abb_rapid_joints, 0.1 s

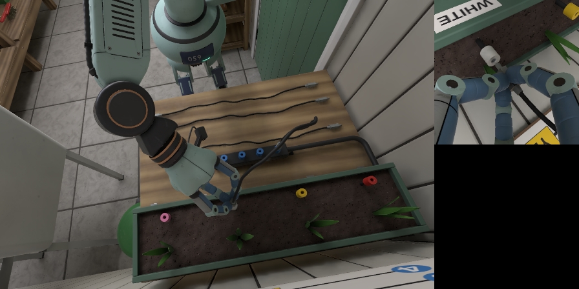R joints 17 34 73 55 48 -93, 688 -61 936, 54 43 -72, 51 51 69, 2, tips 0 -5 141, 11 1 144, -10 1 144. Torso joints 161. Base. Camera 747 -68 1353, -40 4 -92, 28 96 -8
MoveAbsJ [17.0,34.1,73.2,55.5,47.9,-92.9], vmax, fine, tool0;
g_MoveTo 1.7;
Set_thumb [0.0,-5.3,140.9];
Set_index [11.2,1.3,144.1];
Set_middle [-10.1,1.2,143.9];
Set_torso [160.7];
Set_base [0.0,0.0,0.0];

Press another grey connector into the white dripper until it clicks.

MoveAbsJ [17.3,34.3,74.0,58.0,47.5,-95.5], vmax, fine, tool0;
g_MoveTo 12.8;
Set_thumb [0.0,5.8,134.0];
Set_index [-15.6,-9.4,124.0];
Set_middle [16.1,-9.6,123.8];
